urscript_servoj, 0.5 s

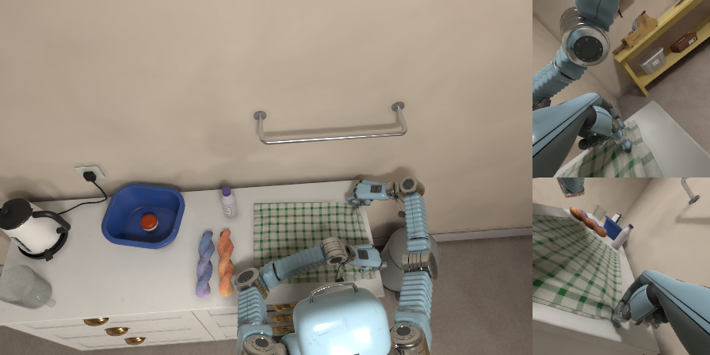R joints 56 37 -6 42 85 -84 -80, 642 -219 838, 2 5 -100, 31 95 6, 0, tips 18 75 126, 19 90 127, 7 69 67, -10 64 58, -22 62 51. L joints 55 15 -54 102 58 -64 -9, 377 -218 837, 0 4 -100, -3 100 4, 10, tips 17 -65 127, 17 -112 127, 7 -70 81, -9 -63 71, -21 -60 63. Torso joints 344. Camera -44 156 2232, 52 -2 -86, -7 -100 -2
servoj([0.9738, 0.6505, -0.1108, 0.7413, 1.4861, -1.4708, -1.4006]) # right
rq_move(255) # right
set_thumb([0.018, 0.075, 0.126]) # right
set_index([0.019, 0.090, 0.127]) # right
set_middle([0.007, 0.069, 0.067]) # right
set_ring([-0.010, 0.064, 0.058]) # right
set_little([-0.022, 0.062, 0.051]) # right
servoj([0.9602, 0.2624, -0.9484, 1.7798, 1.0066, -1.1125, -0.1623]) # left
rq_move(232) # left
set_thumb([0.017, -0.065, 0.127]) # left
set_index([0.017, -0.112, 0.127]) # left
set_middle([0.007, -0.070, 0.081]) # left
set_ring([-0.009, -0.063, 0.071]) # left
set_little([-0.021, -0.060, 0.063]) # left
set_torso([0.344])

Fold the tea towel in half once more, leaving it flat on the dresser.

servoj([0.9750, 0.6463, -0.1110, 0.7192, 1.4857, -1.4683, -1.4172]) # right
set_thumb([0.018, 0.090, 0.120]) # right
set_index([0.022, 0.071, 0.119]) # right
set_middle([0.007, 0.069, 0.066]) # right
set_ring([-0.010, 0.065, 0.058]) # right
set_little([-0.021, 0.062, 0.051]) # right
servoj([0.9534, 0.2694, -0.9506, 1.7770, 1.0091, -1.1094, -0.1710]) # left
rq_move(255) # left
set_thumb([0.017, -0.083, 0.124]) # left
set_index([0.019, -0.091, 0.123]) # left
set_middle([0.008, -0.069, 0.076]) # left
set_ring([-0.009, -0.063, 0.065]) # left
set_little([-0.020, -0.061, 0.057]) # left
